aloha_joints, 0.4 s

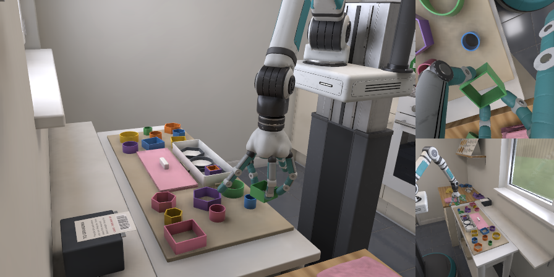R joints -36 43 105 0 31 -66, 478 311 101, 1 1 -100, -21 98 1, 52, tips 0 -34 147, 107 -35 134, 19 27 147, -20 28 146, -108 -35 134. Torso joints 776. Base. Camera 930 947 496, -40 -85 -34, -91 41 2
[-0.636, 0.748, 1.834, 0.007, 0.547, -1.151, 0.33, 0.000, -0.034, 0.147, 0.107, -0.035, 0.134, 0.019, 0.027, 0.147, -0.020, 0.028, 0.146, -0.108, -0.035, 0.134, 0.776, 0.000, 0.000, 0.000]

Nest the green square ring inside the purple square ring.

[-0.475, 0.667, 1.975, 0.006, 0.503, -1.223, 0.23, 0.000, -0.030, 0.145, 0.109, -0.036, 0.132, 0.018, 0.025, 0.147, -0.019, 0.027, 0.146, -0.109, -0.036, 0.132, 0.776, 0.000, 0.000, 0.000]
